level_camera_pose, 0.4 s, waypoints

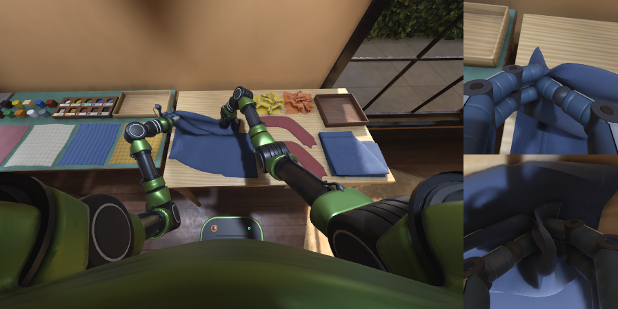R -14 741 587, 1 100 2, 100 -1 1, 2, tips 0 -9 140, 12 10 143, -12 11 143. L -306 608 549, -1 50 87, 100 0 1, 0, tips 0 4 141, 12 -6 144, -12 -7 145. Base. Head 0 62. Camera 1565, 0 88 47, 100 0 0
R497685397501600502600499501002t500500500i500500500m500500500 L423652387499550587600500501000t500500500i500500500m500500500 B500500500 E500500

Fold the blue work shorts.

R497685397501600501600499501012t500494504i500504503m500504503 L423652387499549587600500501000t500480488i500518490m500518490
